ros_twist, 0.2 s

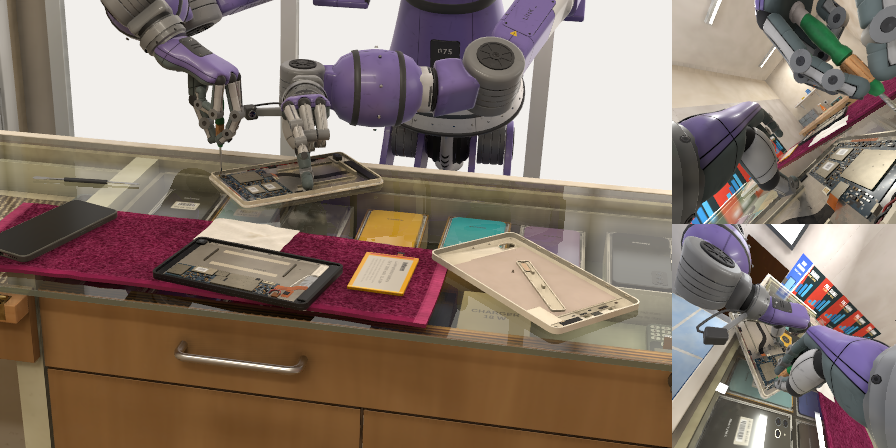R 601 -250 64, 10 12 -99, 19 97 14, 2, tips 15 38 124, 23 56 125, 6 54 125, -10 42 56. L 651 -118 45, 71 28 -64, -64 -11 -76, 45, tips 11 -7 123, 15 -90 124, 6 -44 74, -10 -40 66. Camera 1964 187 538, -90 -18 -39, -20 98 2

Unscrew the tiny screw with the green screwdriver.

right_twist: {linear: {x: 0.004, y: 0.005, z: 0.000}, angular: {x: 0.01, y: 0.00, z: 0.05}}
right_gripper: {position: 0.000}
right_thumb: {thumb_x: 0.000, thumb_y: 0.000, thumb_z: 0.000}
right_index: {index_x: 0.000, index_y: 0.000, index_z: 0.000}
right_middle: {middle_x: 0.000, middle_y: 0.000, middle_z: 0.000}
right_ring: {ring_x: 0.000, ring_y: 0.000, ring_z: 0.000}
left_twist: {linear: {x: 0.001, y: 0.001, z: 0.000}, angular: {x: 0.00, y: 0.00, z: 0.00}}
left_gripper: {position: 0.048}
left_thumb: {thumb_x: 0.000, thumb_y: 0.000, thumb_z: 0.000}
left_index: {index_x: 0.000, index_y: 0.000, index_z: 0.000}
left_middle: {middle_x: 0.000, middle_y: 0.000, middle_z: 0.000}
left_ring: {ring_x: 0.000, ring_y: 0.000, ring_z: 0.000}
